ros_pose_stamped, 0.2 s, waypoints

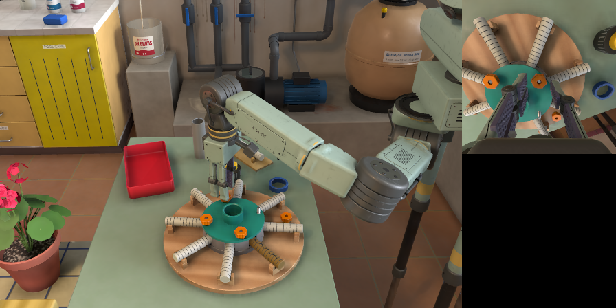R 693 95 114, 0 0 -100, -45 -89 0, 38. Base. Camera 626 929 775, 5 -83 -56, -100 -4 -2
pose: {position: {x: 0.6931, y: 0.0952, z: 0.1138}, orientation: {x: -0.973, y: 0.233, z: 0.000, w: 0.000}}
gripper: {position: 0.0384}
base: {forward: 0.0000, left: 0.0000, turn_left: 0.000}

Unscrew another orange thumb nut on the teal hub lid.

pose: {position: {x: 0.6931, y: 0.0952, z: 0.0988}, orientation: {x: -0.967, y: 0.254, z: 0.000, w: 0.000}}
